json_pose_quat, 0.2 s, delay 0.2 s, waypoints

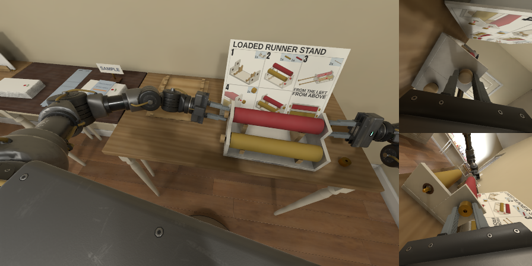R 579 -310 95, -12 98 -14, 39 17 90, 32. L 535 58 94, 12 -98 -13, 43 -7 90, 31. Base. Camera 120 23 527, 56 18 -81, 31 -95 0
{"right": {"position": [0.579, -0.310, 0.095], "rotation": [0.174, -0.113, -0.746, -0.633], "gripper": 0.032}, "left": {"position": [0.535, 0.058, 0.094], "rotation": [0.651, 0.724, 0.206, -0.102], "gripper": 0.031}, "base": [0.000, 0.000, 0.000]}

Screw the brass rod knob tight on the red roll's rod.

{"right": {"rotation": [0.228, -0.172, -0.733, -0.617], "gripper": 0.025}, "left": {"position": [0.535, 0.057, 0.095], "rotation": [0.651, 0.736, 0.171, -0.072], "gripper": 0.024}}
